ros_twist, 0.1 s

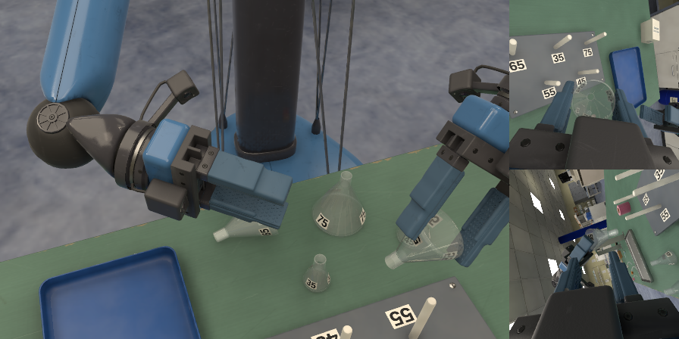R 646 -156 1023, 49 87 -9, -18 0 -98, 40. L 709 -14 1016, 37 -59 -72, -28 -81 51, 54. Camera 958 -234 1439, -64 12 -76, 18 98 0

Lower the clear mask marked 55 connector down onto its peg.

right_twist: {linear: {x: 0.000, y: 0.000, z: 0.000}, angular: {x: 0.00, y: 0.00, z: 0.00}}
right_gripper: {position: 0.040}
left_twist: {linear: {x: 0.031, y: 0.014, z: -0.005}, angular: {x: 0.67, y: -0.22, z: -0.26}}
left_gripper: {position: 0.048}
